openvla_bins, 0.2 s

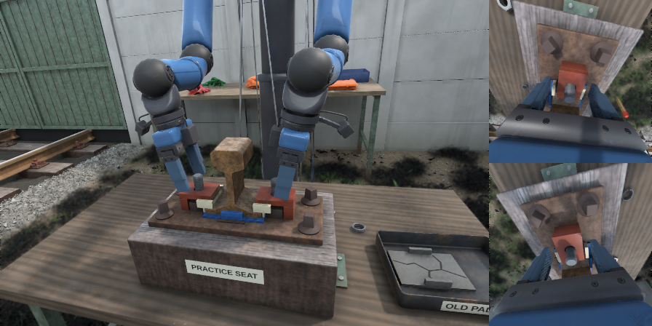R -121 32 621, 27 90 33, 26 -40 88, 74. L 83 41 566, -13 89 44, -25 40 -88, 73. Base. Camera 486, -7 -91 -40

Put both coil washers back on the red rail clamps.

130 102 139 129 125 132 150 148 105 130 127 130 123 154 128 128 128
